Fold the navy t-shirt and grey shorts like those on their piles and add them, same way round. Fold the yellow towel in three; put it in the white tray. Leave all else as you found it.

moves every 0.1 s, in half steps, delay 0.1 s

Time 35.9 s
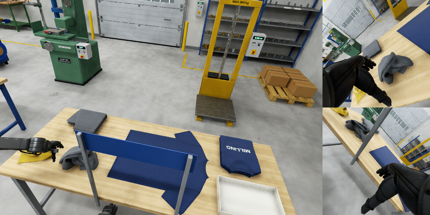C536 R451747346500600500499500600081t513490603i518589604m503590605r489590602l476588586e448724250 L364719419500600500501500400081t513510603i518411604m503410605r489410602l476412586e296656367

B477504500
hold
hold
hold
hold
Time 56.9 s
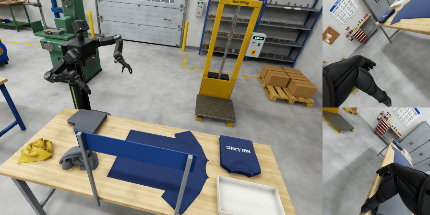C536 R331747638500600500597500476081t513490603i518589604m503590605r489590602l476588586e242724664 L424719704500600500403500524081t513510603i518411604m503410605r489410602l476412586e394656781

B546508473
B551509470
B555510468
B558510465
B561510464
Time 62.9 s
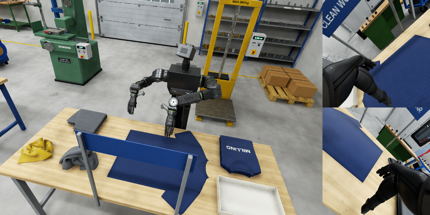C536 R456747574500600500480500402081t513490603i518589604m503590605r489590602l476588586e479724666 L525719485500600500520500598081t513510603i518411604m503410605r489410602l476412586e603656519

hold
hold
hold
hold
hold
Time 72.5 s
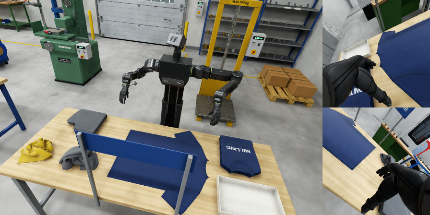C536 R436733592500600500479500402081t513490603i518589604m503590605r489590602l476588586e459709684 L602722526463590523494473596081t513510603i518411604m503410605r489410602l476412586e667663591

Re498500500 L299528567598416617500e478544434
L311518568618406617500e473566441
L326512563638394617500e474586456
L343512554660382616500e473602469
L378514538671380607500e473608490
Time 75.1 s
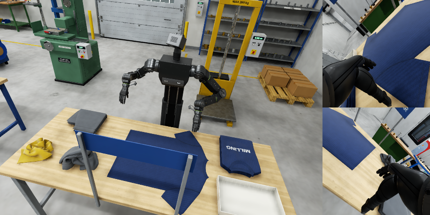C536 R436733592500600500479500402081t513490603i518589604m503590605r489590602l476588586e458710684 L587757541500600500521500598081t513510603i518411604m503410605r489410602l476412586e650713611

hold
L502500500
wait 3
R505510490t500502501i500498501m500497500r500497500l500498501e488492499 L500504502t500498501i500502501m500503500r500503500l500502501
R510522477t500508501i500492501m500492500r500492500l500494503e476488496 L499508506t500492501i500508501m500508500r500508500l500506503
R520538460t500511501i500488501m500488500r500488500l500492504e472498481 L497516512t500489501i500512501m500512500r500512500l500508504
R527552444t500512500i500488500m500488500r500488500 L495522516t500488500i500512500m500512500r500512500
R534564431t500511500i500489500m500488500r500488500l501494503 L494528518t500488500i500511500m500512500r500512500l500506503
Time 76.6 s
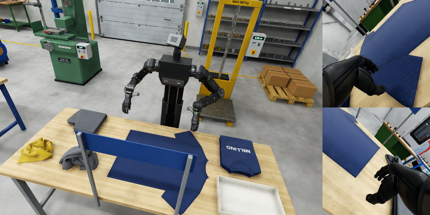C536 R445753572500600501479501402047t513510605i518570605m503570605r490569602l477572592e453719668 L585765546500600500520500598043t513486604i518431605m503430605r490430602l477428591e648715618

R544582411t501520497i500489499m500495499 L492536525m500501500
R544580411t500503500i500498500m500498500 L492534523
R541576417t500493500i500503500 L492532523
R539570425 L494530522
R533558439 L494524518
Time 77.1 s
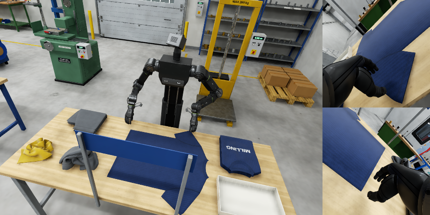C536 R453768555500600501479501402041t513514604i518567605m503567605r490568602l477570592e459729652 L584771550500600500520500598047t512490604i518431605m503430605r490430602l477428591e645717622

R526544452 L497518514
R517528469 L499512510
hold
hold
hold
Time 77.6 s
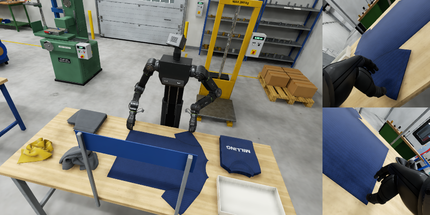C536 R456774548500600500479500402043t513512604i518568605m503567605r490568602l477570592e462732646 L583774552499600500520500598047t512490604i518431605m503430605r490430602l477428591e644717624

hold
hold
hold
R500498502
R500498504
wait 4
R500512500 L500512502
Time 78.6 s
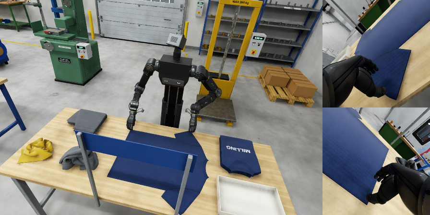C536 R456774549500600500479500402043t513512604i518568605m503567605r490568602l477570592e462732646 L583774552500600500520500598047t512490604i518431605m503430605r490430602l477428591e644717624

R500526500 L500524502
R500536500 L500536502
R500540500 L500540502
R500542502 L500542504
R500540502 L500540504
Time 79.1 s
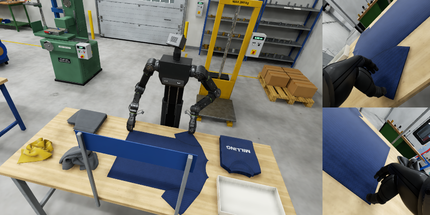C536 R456780549501600500479500402043t513512604i518568605m503567605r490568602l477570592e463733646 L583780552499600500520500598047t512490604i518431605m503430605r490430602l477428591e642719625

R500530502 L500528504
L500516502
hold
hold
hold
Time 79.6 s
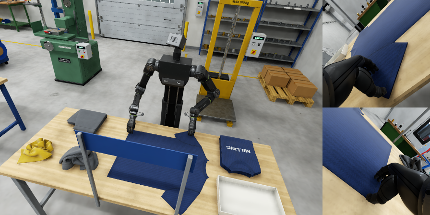C536 R456784549500600500479500402043t513512604i518568605m503567605r490568602l477570592e464733646 L583784552499600500520500598047t512490604i518431605m503430605r490430602l477428591e641720626

hold
L500500502
R500502502 L500502502
R500504502 L500504502
R500506502 L500506502
R500508500 L500506500
R500508500 L500506500
R500508500 L500506500
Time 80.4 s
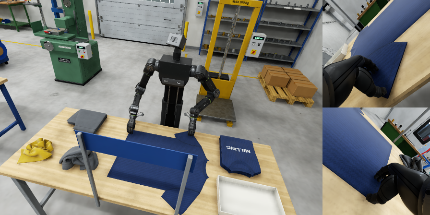C536 R456785549500600500479500402043t513512604i518568605m503567605r490568602l477570592e464733646 L583785552500600500520500598047t512490604i518431605m503430605r490430602l477428591e640720626

R500506502 L500506502
R502506502 L500506502
R502506502 L500506502
R500508502m500501500 L500506500
hold
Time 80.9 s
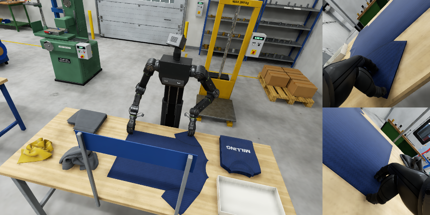C536 R456786549500600500479500402043t513512604i518568605m503567605r490568602l477570592e465733646 L583786552499600500520500598047t512490604i518431605m503430605r490430602l477428591e640720626

R500506502
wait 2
Ri500499501 Lt501501500i500499500
Rt500501500i500499500r500495500l500496500 Lt500498500i500501500r500505500l500505500
R500506500504500500500t501514498i500493499m500497500r500494500l500494500 L500504502502500500500t501486499i500507500m500503500r500506500l500506500
Rt502526494i500486498m500493499 Lt501474495i500513498m500507499
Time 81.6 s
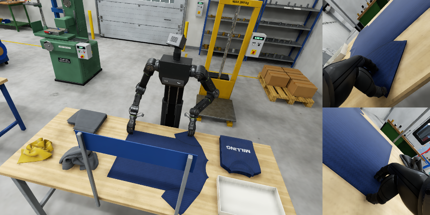C536 R456786549500600499479499402039t513515604i518567605m503567605r490564602l477566592e465733646 L583786552499600500520500598043t513488604i518432605m503431605r490434602l477432591e640721626

Rt503533489i500481496m500490498r500497500l500497500 Lt503466489i500519496m500511498r500504500l500503500
R500504502t502525490i499482496m500490498r500495500l500495500 L500504500502500498500t503473490i499518496m500512498r500506500l500506500
Rt501514495i499487497m500491499r500493500l500493500 Lt501486495i499512497m500510499r500508500l500508500
R500504504t500503500i500491499m500495500r500493500l500493500 L500502502t500500502i500505500m500506500r500508500l500508500
Rt500499502i500493499m500497501r500494500l500494500 L500504502t499505503i500504500m500502501r500507500l500507500
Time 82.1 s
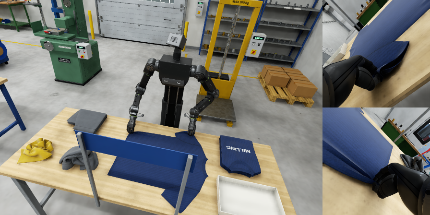C536 R456786548500600500479500402003t514540599i517555604m503555603r490556602l477558592e465734645 L583787552500600501520499598000t515459598i517447603m503446603r490443602l477442591e640721625

Rt499496503i500494500r500495500l500495500 Lt499507504i500503500m500501501r500506500l500506500
Rt499495503i500496500 Lt499507503i500501500r500504500
Rt499495502i500498500r500497500l500497500 Lt499507503i500499501m500500501r500503500l500503500
Rt499495502m500499501r500497500 Lt499506502
Rm500500501r500499500 Li500498501m500499501r500501500l500500501
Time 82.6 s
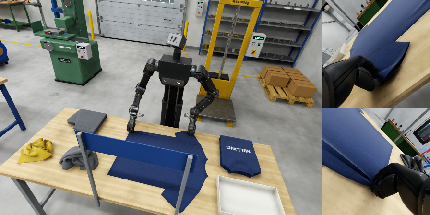C536 R456786548500600500479500402008t513532603i517552604m503553604r490550602l477552592e465733645 L583787552500600501520499598008t513468603i517449604m503447604r490450602l477448591e640721625

R500504502t500495502i500501501m500501501r500502500l500503500 Lt500506501i500496501m500498501r500497500l499496501
Rt500493501i500503501m500503501r500506500l500506500 Lt500509501i501494501m500496501r500493500l500493500
Rt500492501i500504501m500504501r500506500l500506500 Lt500509501r500492500l500494500
R500506502i500504500l500504500 Lt500508501i501494501m500496501r500495500l500496500
Ri501505501m500503501 L500504500t500507502i500494502l500498500
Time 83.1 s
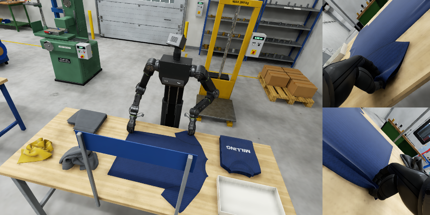C536 R456786549500600500479500402019t513523605i517554605m503555605r490556602l477558592e465733645 L583786552500600501520499598018t513476603i518446604m504444604r490442602l477441592e640721625

Rt500499500m500503501 Lt500506502i500494502m500496502
Li500494502
Rt500503500i500502501m500501501r500496500l500496500 Lt500499500i500499500m500499500r500505500l500504500
Rt501512497i500497499m500498499r500494500l500494500 Lt501485496i500507498m500503499r500506500l500506500
R500504498t502521493i499492497m500495498 Lt502474491i500513496m500507498
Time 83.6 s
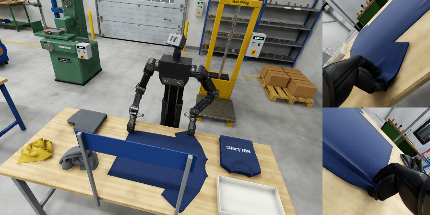C536 R456786549500600500479500402016t513526604i518554605m503555605r490553603l476555592e465733645 L583786552500600501520499598020t513476604i518445605m504443605r490446602l477444592e640721625

Rt502523491i499489496m500494498 Lt503471487i499515495m500508497
R500504502t502522489i500487496m500494498 Lt503479490i499512496m500507498r500502500l500502500
R500504502t503521489i500487496m500494499 Li499512496m500505499r500502500l500503500
Rt503522488i500486495m500494498r500498500l500499500 Lt503483491r500502500
Rt503521489i499486495m500493498l500498500 Lt503484492m500504499r500503500l500503500
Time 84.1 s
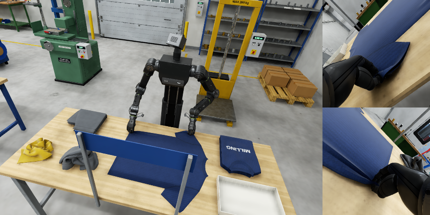C536 R456786549500600500479500402003t514536601i518551604m503552604r490550602l476552592e465734645 L583787552500600501520499598000t513461600i517450604m503450603r490450602l477449592e640721625

Rt502519490r500497500l500497500 L502506500t503488495i500511497m500504500r500503500l500503500
R500506502t502517492i499488496 Lt502493497i501509498m500502500r500503500
R500506502t503522489i499485495m501493498 Lt503484492i500514495m501505498l500502500
Rt503523487i499484494 Lt503482491i500514495m501505498r500502500l500502500
Rt503524487m501492497r500498499l501499500 L500506502t503479489i499516494m500506498
Ri499483494 Lt503479488i499516493
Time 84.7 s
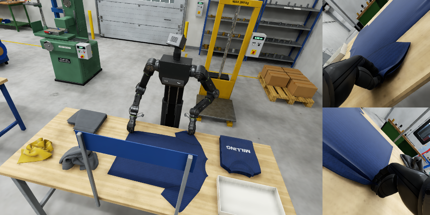C536 R456786549500600500479500402003t513535602i517551604m504550604r489547602l477549592e465733645 L583786552500600501520500598000t513461601i517451605m503452604r490454602l477453592e640721625

Lt503478488i499517493m500507498r500501500l500501500
Rt504525486m500492497l500499500 L500504500t504478487m501507497r500502500
R498506502i501483493m500491497r500498500 Li499518493l500501500
Rt504526486l500499500 L498506502t504478487m500507497l500501500
Ri501482493 L498506502l500501500
Rl500499500 Lm500508497r500501500l500501500
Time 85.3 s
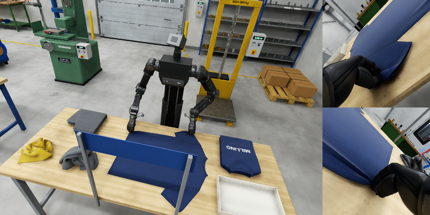C536 R456786548500600500479500402002t513535603i517550605m503549605r489546602l477547592e464733645 L583786552500600501520499598000t513460601i523455604m503452604r490456602l477454592e640721625

L500504502t503478487i493513494l500501500
Rt503527485m500491496r500498500l500499500
Li495515493l500501500
Li499517492m501509496r500501500
R502506500l500499500
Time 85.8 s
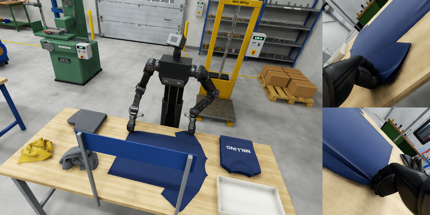C536 R456786549500600500479500402001t514536603i519550605m503549605r489545603l477546592e464733645 L583786552500600501520499598000t510459601i517454605m503452605r489457603l477456592e640721625

Ri497482492
hold
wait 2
R500498504 L502498502
R499492506 L504492504500500500500
R501486508 L503484506
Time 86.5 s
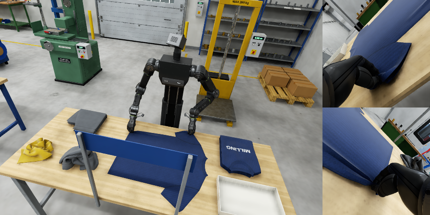C536 R456786549500600501480501402001t512536603i514550605m502548604r489545603l477545592e464733645 L583786552500600501520499598000t510459601i517454605m503452605r489457603l477456592e640721626

R501480508 L503480508
R503478508 L503476508
R503478508500498500500 L503478508
R501484506 L501484506
hold
